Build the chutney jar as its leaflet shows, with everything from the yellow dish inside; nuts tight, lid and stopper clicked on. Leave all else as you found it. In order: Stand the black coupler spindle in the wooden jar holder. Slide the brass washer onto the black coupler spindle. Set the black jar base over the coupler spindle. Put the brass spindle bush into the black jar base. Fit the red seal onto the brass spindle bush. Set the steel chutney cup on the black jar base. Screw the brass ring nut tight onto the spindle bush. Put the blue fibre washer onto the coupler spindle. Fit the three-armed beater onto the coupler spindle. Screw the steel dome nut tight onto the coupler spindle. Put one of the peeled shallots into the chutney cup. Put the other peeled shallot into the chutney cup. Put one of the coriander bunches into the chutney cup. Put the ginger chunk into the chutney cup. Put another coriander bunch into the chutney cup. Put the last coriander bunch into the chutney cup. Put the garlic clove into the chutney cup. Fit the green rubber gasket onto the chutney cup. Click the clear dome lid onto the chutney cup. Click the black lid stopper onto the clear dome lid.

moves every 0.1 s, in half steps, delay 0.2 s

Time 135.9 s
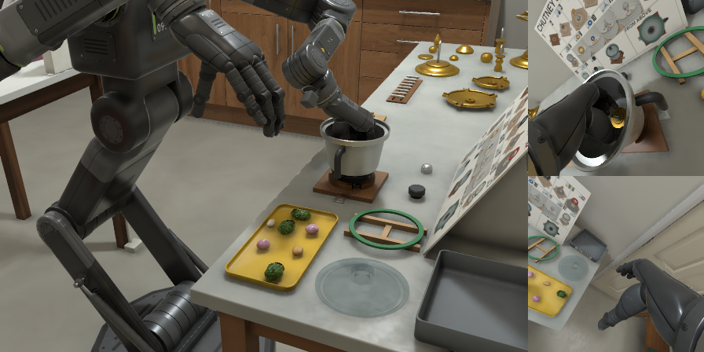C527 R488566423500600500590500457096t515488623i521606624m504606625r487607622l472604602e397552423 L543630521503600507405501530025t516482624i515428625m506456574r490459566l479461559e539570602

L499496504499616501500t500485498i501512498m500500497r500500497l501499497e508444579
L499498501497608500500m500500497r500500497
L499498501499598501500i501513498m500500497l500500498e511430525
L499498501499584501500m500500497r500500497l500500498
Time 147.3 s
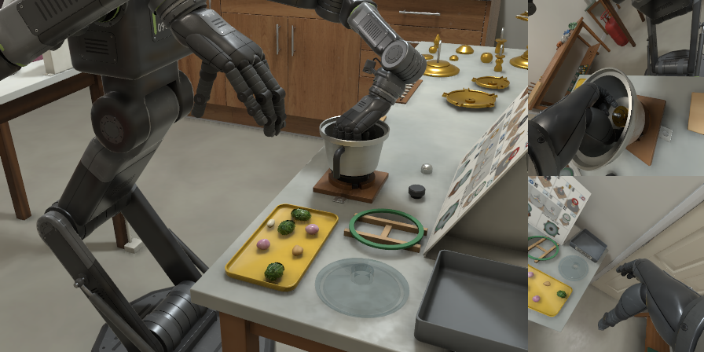C527 R488566423500600500590500457096t515488623i521606624m504606625r487607622l472604602e396551423 L543630521503600495584500554030t515485624i515423625m506457572r490460563l478461556e542560607

L497496500497426500500l500500502
L499498501499440499500r500500501
L499498501500446500500
L499498501499446501500l500500501e500484508
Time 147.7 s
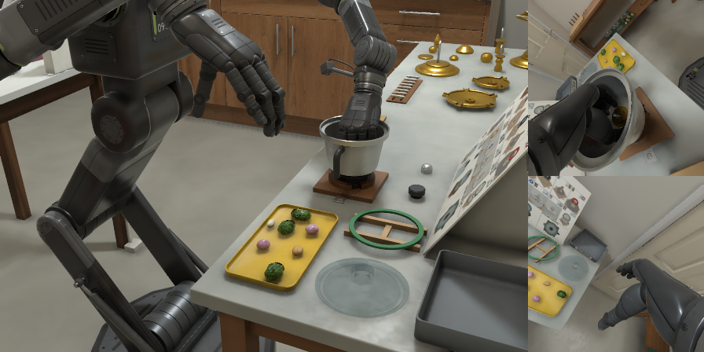C527 R488566423500600500590500457096t515488623i521606624m504606625r487607622l472604602e396552423 L543630521506600497536500593030t515485624i515423625m506456574r490460565l479461559e543551615

L497498500499444501500
L497498503500440500500
L500498503499440499500
L501498501499430499500
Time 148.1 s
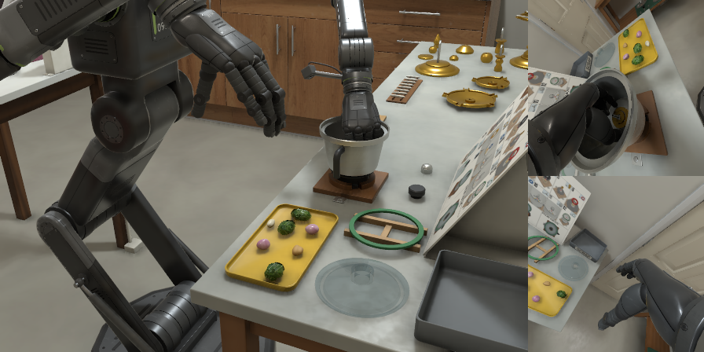C527 R488566423500600500590500457096t515488623i521606624m504606625r487607622l472604602e396551423 L543630521506600500499500600030t515485624i515423625m506456574r490460566l479461560e542551617

L503500500500412500500
L503498500500396500500
L504498501500388497500e493558436
L503498500500384497500
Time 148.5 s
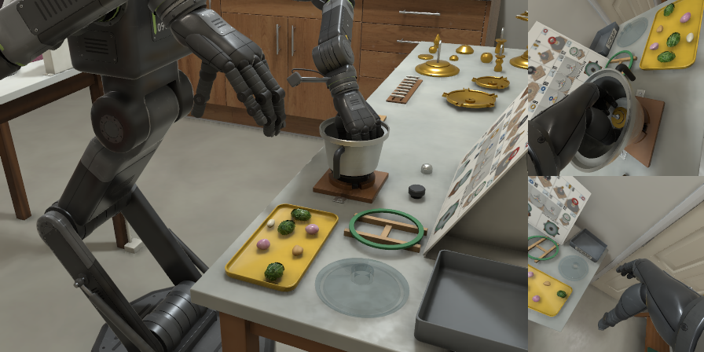C527 R488566423500600499590500457096t515488623i521606624m504606625r487607622l472604602e396551423 L543630521505600503447500585030t515485624i515423625m506456574r490460566l478461560e540563615

L501498501501384499500e487546402
L500498503501400499500
L500498503501442499500
L499500504503480500500
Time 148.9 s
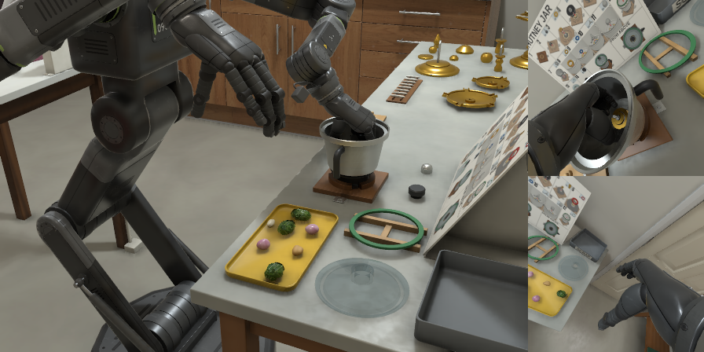C527 R488566423500600499590500457096t515488623i521606624m504606625r487607622l472604602e396552423 L544629521502600506402501521031t515485624i515423625m506456574r490460566l478461560e538573599

hold
Lt500499500
hold
hold
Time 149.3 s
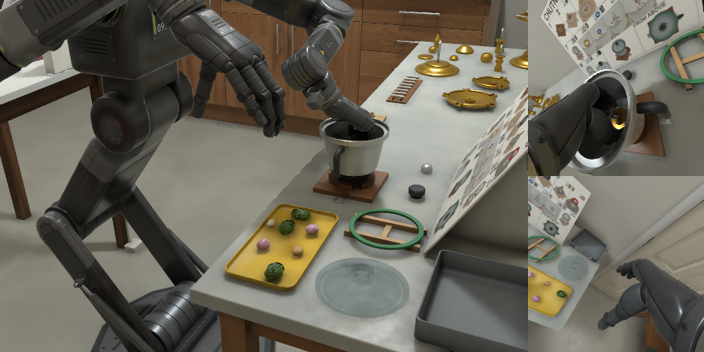C527 R488566423500600499590500457096t515488623i521606624m504606625r487607622l472604602e397552423 L544629522501600507400501505031t515485624i515423625m506456574r490460566l478461560e537574597

L499500501500504500500t500495500i500505500
L499500501500508500500
L500498503500518500500t500499500i500505500
L501498501500530500500t500498500
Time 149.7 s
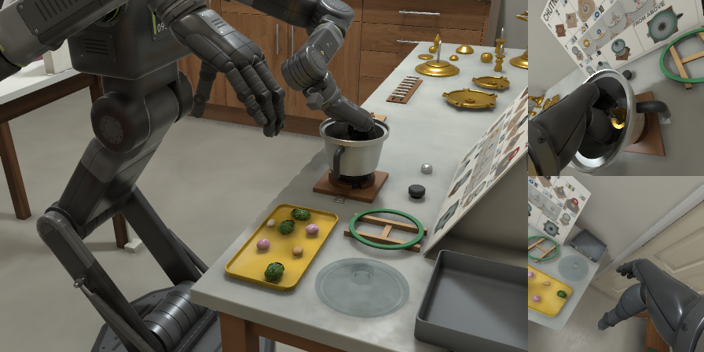C527 R488566423500600500590500457096t515488623i521606624m504606625r487607622l472604602e397552423 L543630522502600507400501507028t515483624i515425625m506456574r490460566l478461560e537574597

L501498501500558500500t501488498i502511498m500500499r500500498l500500498e513474547
L500500503499584501500t502477495i503520494m500500497r500500497l501500497
L500500503499600501500t502472493i504525492e513454581
L499498501499606501500m500500497r500500497l501499497
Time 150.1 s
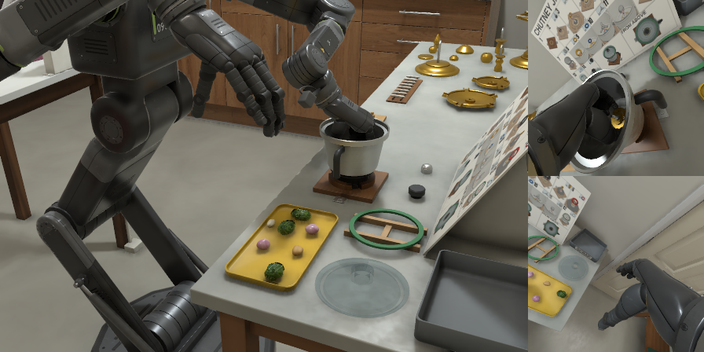C527 R488566423500600500590500457096t515488623i521606624m504606625r487607622l472604602e397552423 L543630521504600507407501536025t515482624i515429625m507456573r490460565l478461559e539569606

L499498501499606501500t501471493i502525493m500500497r500500497
L497500503499602501500i502525492m500500497l500500498e508440540
L499498501497586500500m500500497r500500497l500500498
L500498503497570500500t501474493i504523493m500500497l500500498e511436497
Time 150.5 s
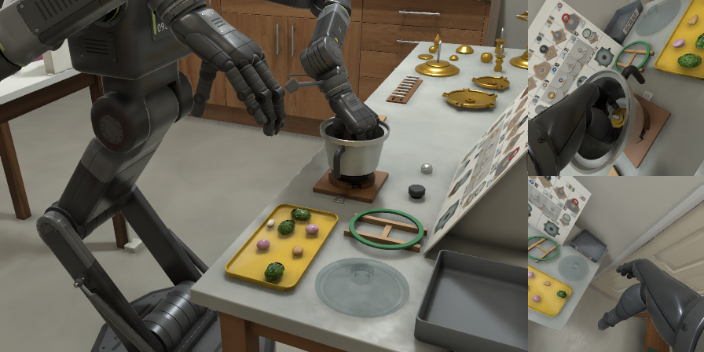C527 R488566423500600499590500457096t515488623i521606624m504606625r487607622l472604602e396552423 L543630521506600504454500589024t516482624i515430625m507456569r491460561l479460555e541559618

L501500501499558501500t501476494i504521494m500500497r499500497l500499498
L501500501499556501500m500500497l500499498
L501498501499552501500t501474493i503523493m500500497r500499498
L503500500500552500500t501473493i503524492m500499498l500499499e500514494
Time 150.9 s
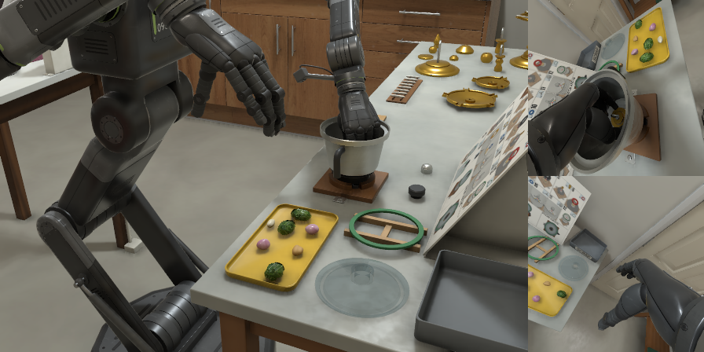C527 R488566423500600499590500457096t515488623i521606624m504606625r487607622l472604602e396552423 L543630521507600500501500600024t516481624i516429625m507456566r490460559l479460553e543547616

L501500499500552500500t501472493i503525492l500499499e494552503
L501500501499556501500i503524492m500499499r499499499
L500500503499570501500t500472492i502525492
L499500501499584501500
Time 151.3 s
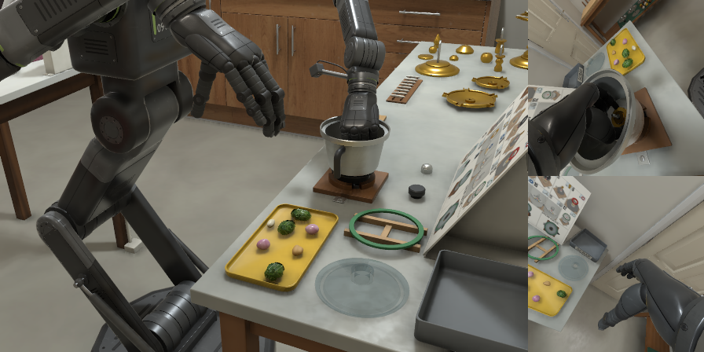C527 R488566423500600499590500457096t515488623i521606624m504606625r487607622l472604602e397552423 L543630521507600497536500593024t517481624i517430625m507455563r491459557l478459551e542554615

L499500501499596501500r500498499
L499500501500598503500
L500500500501580501500
L499500499500558500500
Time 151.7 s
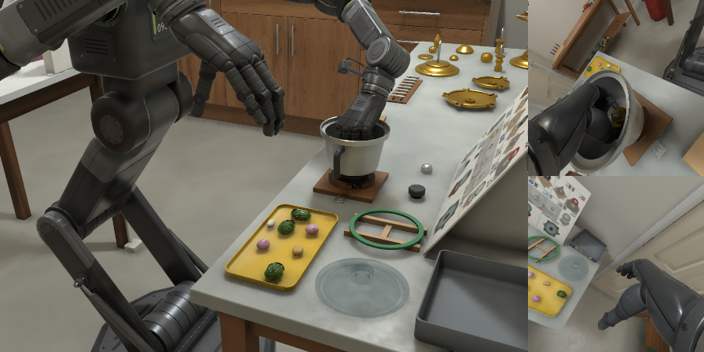C527 R488566423500600499590500457096t515488623i521606624m504606625r487607622l472604602e397552423 L543630522504600494582501557024t517481624i516429625m507455562r490458556l478458551e542561604

L497500500500542500500
L497500500500540500500t499474493i502525492e496496456
L499500501501538501500
L499500499500538500500
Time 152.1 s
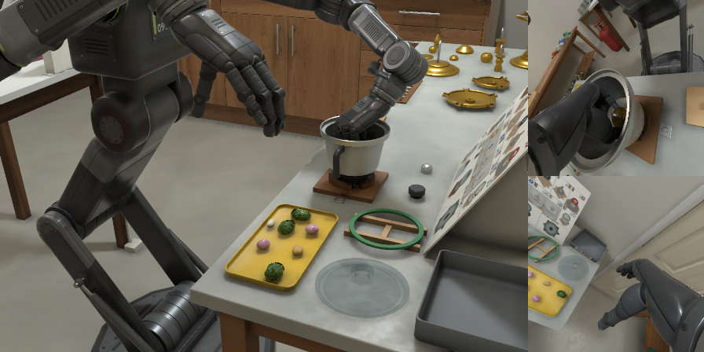C527 R488566423500600499590500457096t515488623i521606624m504606625r487607622l472604602e397552423 L543630522501600493598501522024t517481624i516429625m507455562r490457556l478458551e541561594

L499500499500538500500t498476494i503522493
L499500499500540500500
L499500499500538503500t497477495i504521494
L499500499500538503500t497476494i504524493
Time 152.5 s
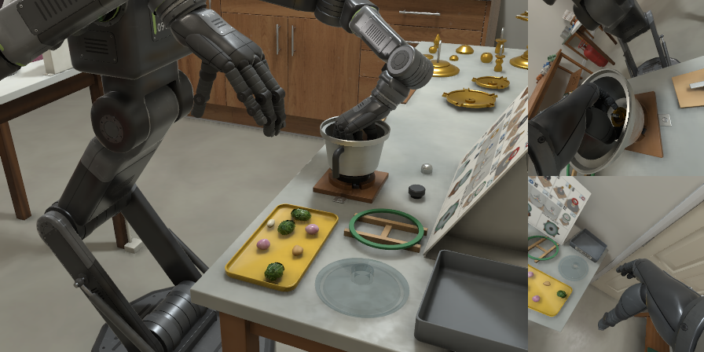C527 R488566423500600499590500457096t515488623i521606624m504606625r487607622l472604602e396551423 L543630522499600493600500495024t518481624i515429625m507455562r490457556l478458551e540561587

L497500500500538500500t497474493i504526492e493492462
L497500500500540500500
L499500501500540500500t496474493i504527491
L499500501501538501500
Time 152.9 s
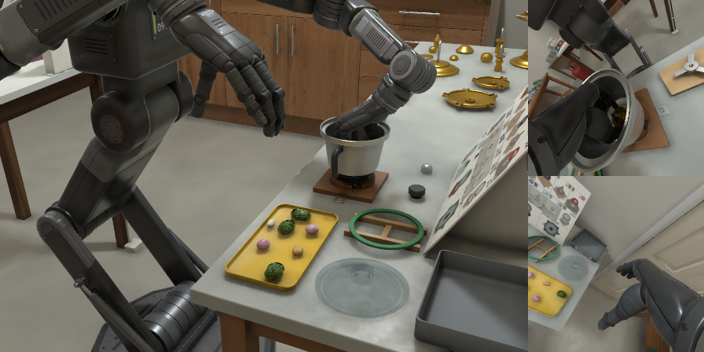C527 R488566423500600499590500457096t515488623i521606624m504606625r487607622l472604602e397552423 L543630522498600494595500470024t519480624i515428625m507455562r490457556l478458551e539560580

L497500500500530500500
L497500497499522501500t495475493
L497500497499516501500
L496500499500514500500
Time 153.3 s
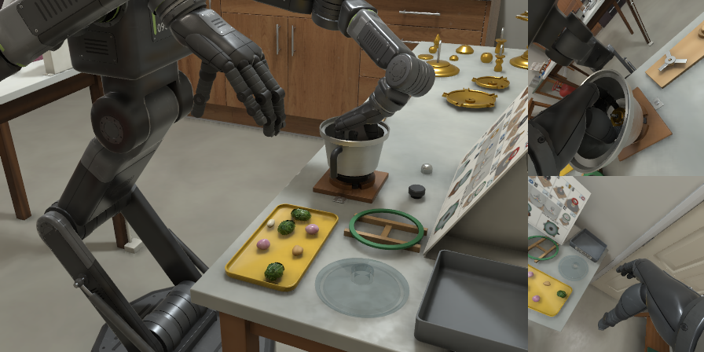C527 R488566423500600499590500457096t515488623i521606624m504606625r487607622l472604602e397552423 L543630523496600495586501450022t519479624i517429625m507455562r490457556l478458551e537559576

L494500497500514500500
L496500496500516500500t493476493
L496500496499516501500
L496500499499514501500
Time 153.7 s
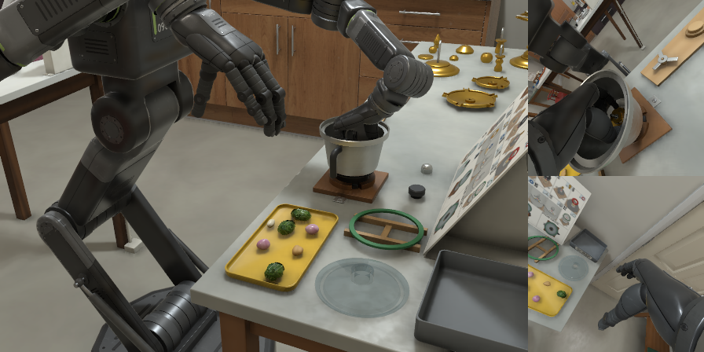C527 R488566423500600499590500457096t515488623i521606624m504606625r487607622l472604602e397552423 L543630523496600495582501442022t520479624i517429625m507455562r490457556l478458551e537559574

L496500499500514500500
L496500496500516500500t491476493
L496500496500516500500
L499498501500498500500
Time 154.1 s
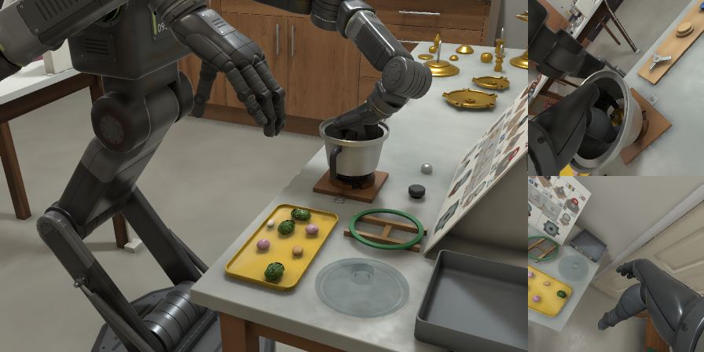C527 R488566423500600499590500457096t515488623i521606624m504606625r487607622l472604602e397552423 L543630523495600496577501436022t520479624i516429625m507455562r490457556l478458551e536559572

hold
hold
hold
hold
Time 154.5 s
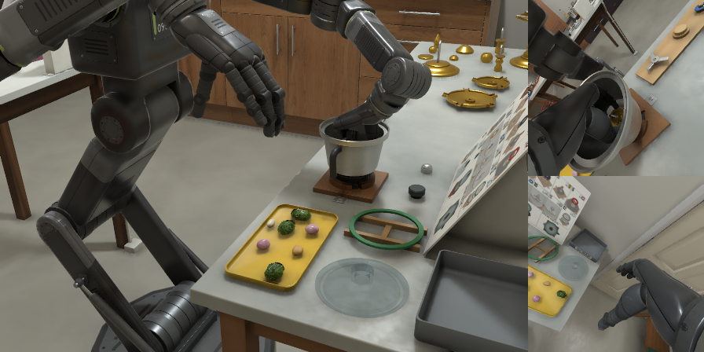C527 R488566423500600500590500457096t515488623i521606624m504606625r487607622l472604602e397552423 L544630523495600496577501436022t517479624i517428625m507455562r490457556l478458551e536559573

L499498501500500500500
hold
L499498501
hold
hold
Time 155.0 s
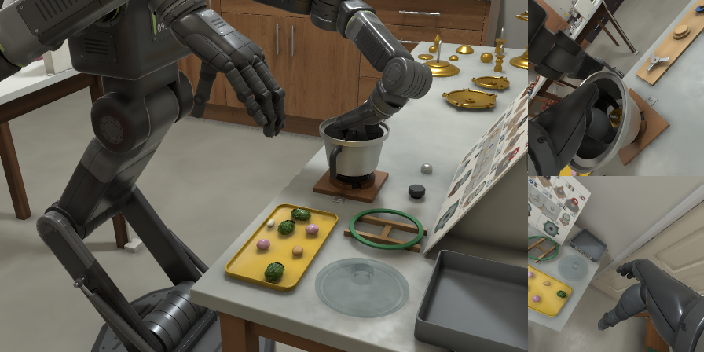C527 R488566423500600499590500457096t515488623i521606624m504606625r487607622l472604602e397552423 L544630524496600497577501436020t513478624i518431625m507455562r490457556l478458551e536559573

Lt500477494i501524492
hold
Lt500485497i500516496
L492500494t500496499i501504499
L490500493499498499500t500501500i501499500
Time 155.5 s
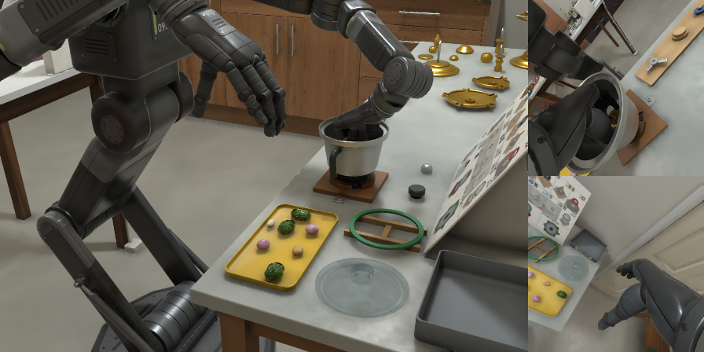C527 R488566423500600499590500457096t515488623i521606624m504606625r487607622l472604602e396552423 L544630524496600497577501436020t512478624i517431625m507455562r490457556l478458551e536559573

L490500493499492499500i501499500
L490498493501486499500t499502500i500499500
L492498494503478497500t498502500i499499500
L493498496504470496500t498503500i499498500
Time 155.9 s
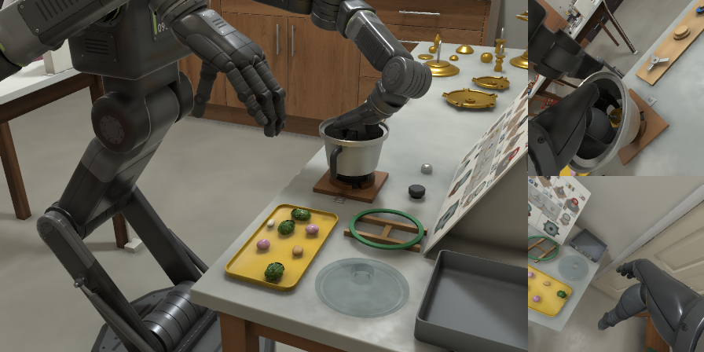C527 R488566423500600500590500457096t515488623i521606624m504606625r487607622l472604602e396552423 L544630523497600497579500439024t514480624i519427625m507455562r490457556l478458551e536559574

L496498501503456497500t499503500
L497498503500440500500t500502500
L497498503499414501500e520506571
L497496503500394500500m500501502r500501501l500501501
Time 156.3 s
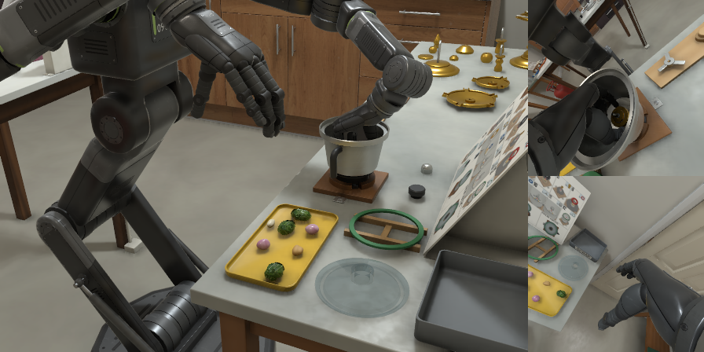C527 R488566422500600500590500457096t515488623i521606624m504606625r487607622l472604602e397552423 L543630522500600499592500460029t512484624i518425625m507455562r490457556l478458551e538561578

L497496503500382500500r500501502
L496496501499380501500t501500500m500501503e511504619
L496496501499380501500i499499500m500501505r500501502l500500503
L497494500499386501500t502500500i498498500m500500506r500503504l501501503e501480600
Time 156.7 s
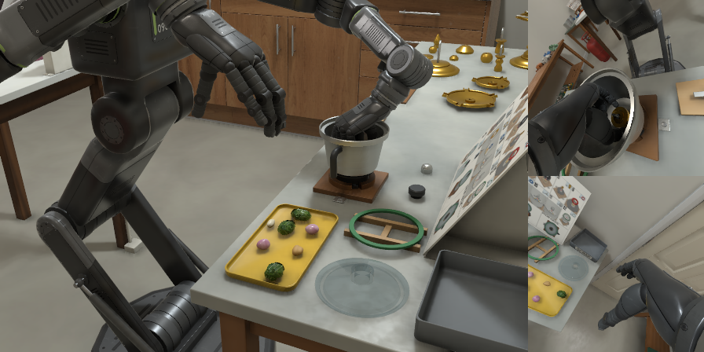C527 R488566423500600500590500457096t515488623i521606624m504606625r487607622l472604602e397552423 L542630522501600499595499532029t512484624i518425625m507456564r490458557l478459552e541562599

L497496500497402500500i498498500m500500506r500501506e501468575
L497496500497416500500m500500505r500501505l501502503
L497498500497430500500i499499500r500499503l501501503e503458534
L497498500497456500500m500500502r500500502
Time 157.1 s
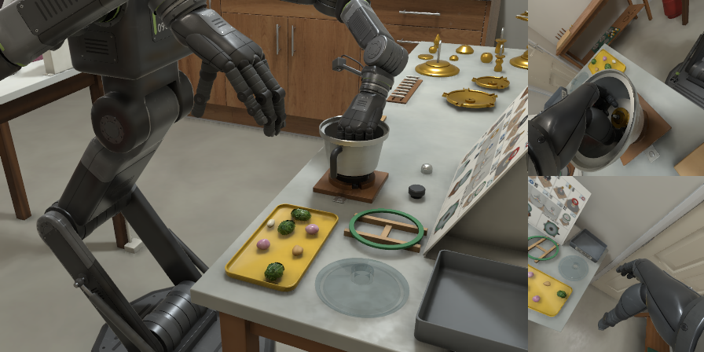C527 R488566423500600500590500457096t515488623i521606624m504606625r487607622l472604602e396552423 L542629522501600500548500588029t514484624i516423625m507456571r490460562l478460555e542556615

Lr500500502l500500502
L499498504500496500500m500500501
Ll500500502
L500498503
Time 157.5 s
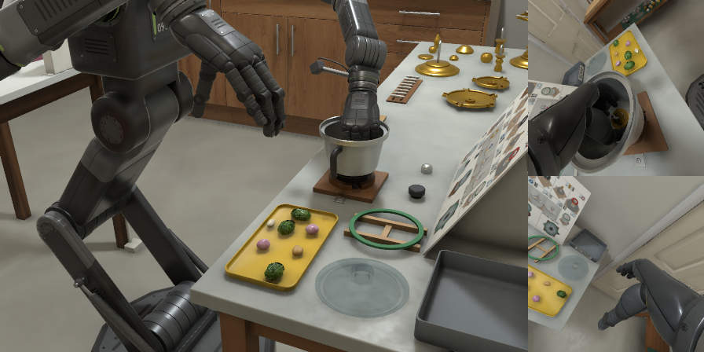C527 R488566423500600500590500457096t515488623i521606624m504606625r487607622l472604602e396552423 L542629521501600499523501597030t514484624i515422625m507457574r490460565l479461558e542553617

hold
L499490501
L500476503
L500454503500494500500
L500434503500482500500
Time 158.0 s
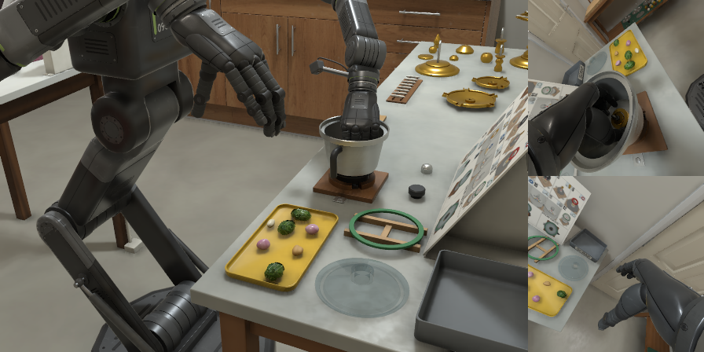C527 R488566423500600500590500457096t515488623i521606624m504606625r487607622l472604602e396552423 L542628521501600499523501597029t514484624i515422625m507457574r490460566l479461560e542552617

L500424506500472500500
L503422514500464500500e497444523
L507432530501462501500e492450540
L511444545499462501500e486462548
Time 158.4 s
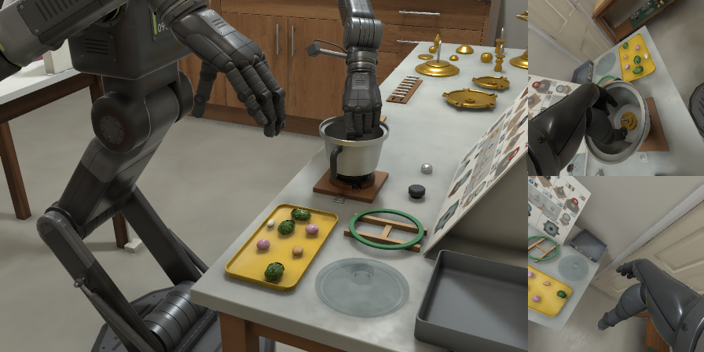C527 R488566423500600500590500457096t515488623i521606624m504606625r487607622l472604602e396552423 L542617522502600499512501599029t514484624i515422625m507457574r490460566l479461560e542545620

L516458558499460501500e480474562
L517474568501460501500e476490569
L518480572501460501500e473496566
L520492574500462500500
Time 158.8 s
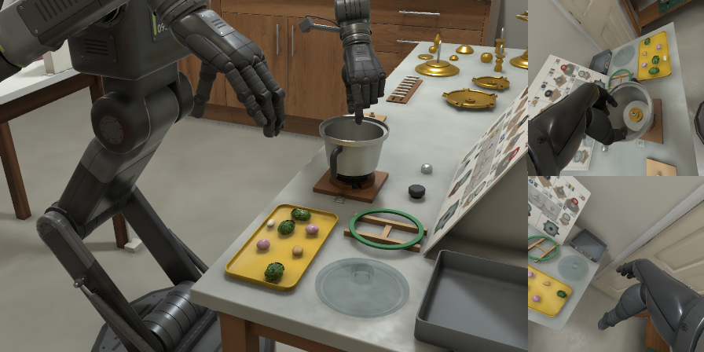C527 R488566423500600500590500457096t515488623i521606624m504606625r487607622l472604602e397552423 L545605531501600499481501598029t514484624i515422625m507457574r490460566l479461560e538537633

L521500575500462500500
L520502574500462500500
L520506574501460501500
L520510574501460501500
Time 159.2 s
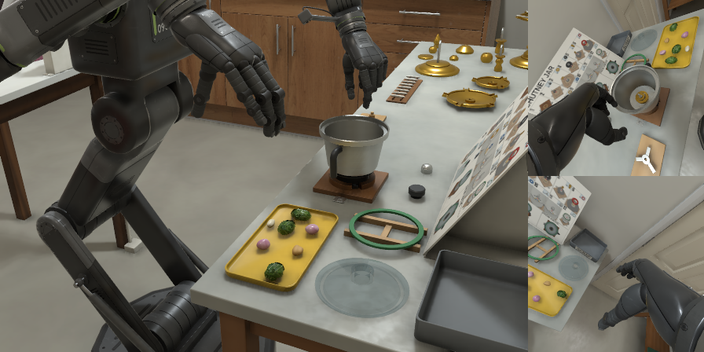C527 R488566423500600500590500457096t515488623i521606624m504606625r487607622l472604602e397552423 L549604546501600499455501589029t514484624i515422625m507457574r490460566l479461560e532538647

L520512574501460501500
L518516572500462500500
L520518571500462500500
L520520571500462500500
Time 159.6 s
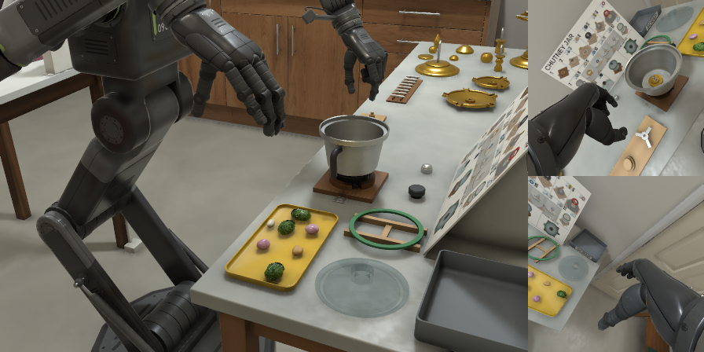C527 R488566423500600499590500457096t515488623i521606624m504606625r487607622l472604602e397552423 L553606561500600500432500573029t514484624i515422625m507457574r490460566l479461560e524541657

L520522571501460501500e470502530
L518524569501460501500
L520524568501462499500
L520528568501462499500
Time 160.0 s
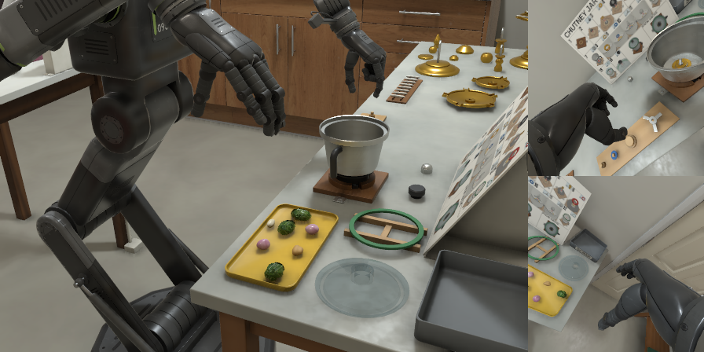C527 R488566423500600499590500457096t515488623i521606624m504606625r487607622l472604602e397552423 L557610575500600500415500552029t514484624i515422625m507457574r490460566l479461560e517542664

L518530566500462500500
L518532566500460500500
L518534564500460500500
L517538559500462500500
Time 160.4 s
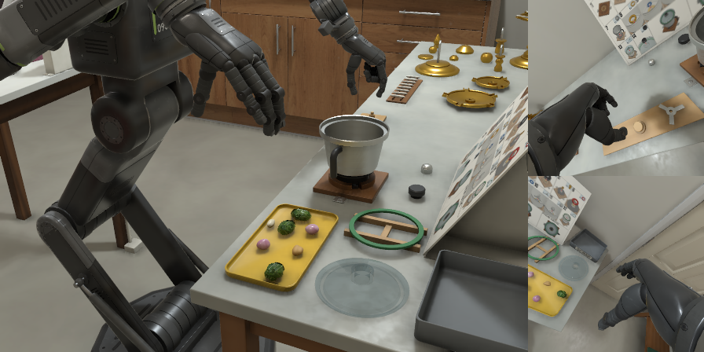C527 R488566423500600499590500457096t515488623i521606624m504606625r487607622l472604602e397552423 L560616589500600500404500527029t514484624i515422625m507457574r490460566l479461560e512544668

L516540549501466501500
L513538538501470501500
L507532521500480500500
L503528511501488499500
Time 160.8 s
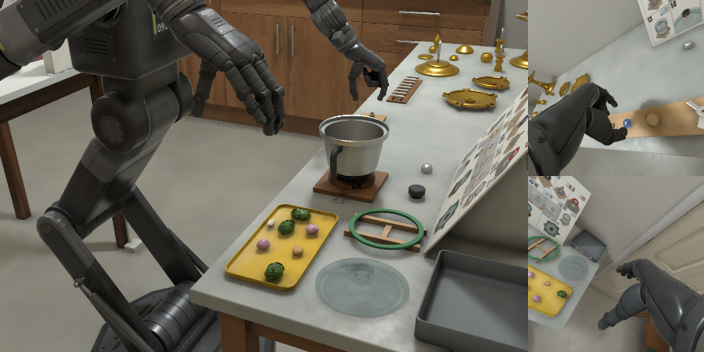C527 R488566423500600499590500457096t515488623i521606624m504606625r487607622l472604602e397552423 L564624600500600500400500502029t514484624i515422625m507457574r490460566l479461560e511545668

L500520503500494500500
hold
hold
hold
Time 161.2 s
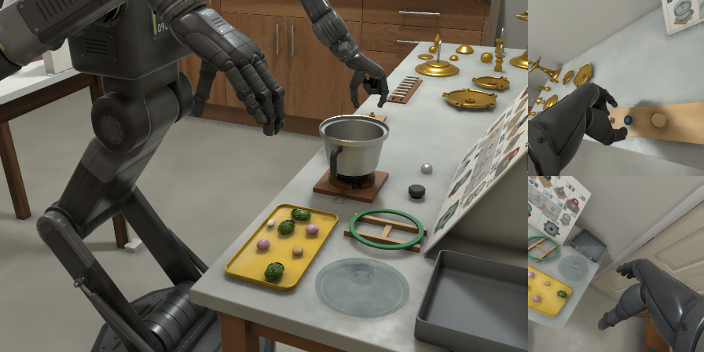C527 R488566423500600499590500457096t515488623i521606624m504606625r487607622l472604602e397552423 L564629602500600500400500493029t514484624i515422625m507457574r490460566l479461560e513546667

hold
Lt501503501i501496501m499500504
Lt501512502i503487502m499495523
Lt501521501i505481501m498472544
Lt500524499i506477498m499448545
Lt500517497i506484497m499448528
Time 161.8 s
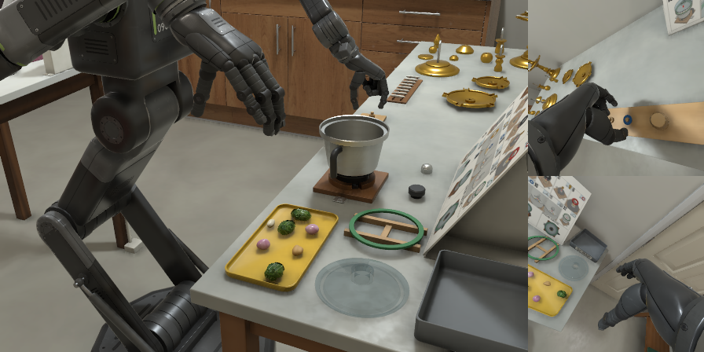C527 R488566423500600499590500457096t515488623i521606624m504606625r487607622l472604602e397552423 L564629602500600500400500494041t515491626i517414627m507456588r490460566l479461560e513546667

Lm503465508
Lm502482500
hold
hold
